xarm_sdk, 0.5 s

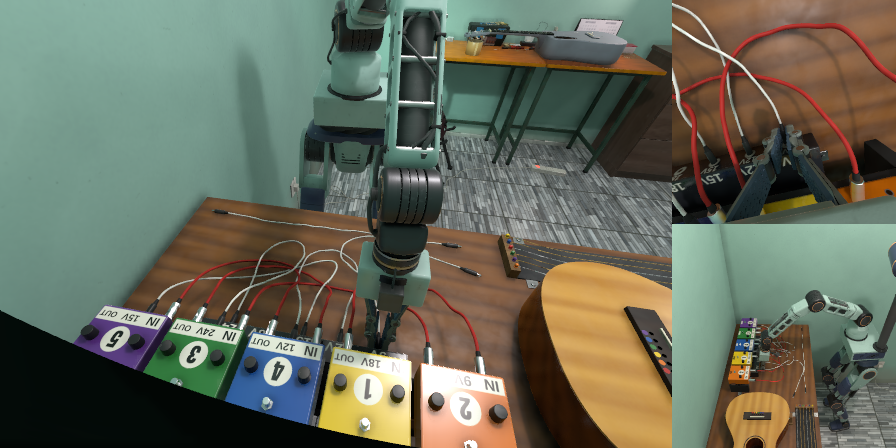R 645 82 36, 14 -2 -99, 9 100 0, 9. Base. Camera 908 25 545, -72 -6 -69, -9 100 1
arm.set_servo_cartesian([645.4, 81.8, 36.4, -179.8, 8.0, 174.7])
arm.set_gripper_position(56)
base.move(0.0, 0.0, 0.0)

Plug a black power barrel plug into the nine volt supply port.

arm.set_servo_cartesian([664.0, 80.3, 37.7, -179.9, 8.4, 174.7])
arm.set_gripper_position(2)
base.move(-0.1, 0.0, 0.0)
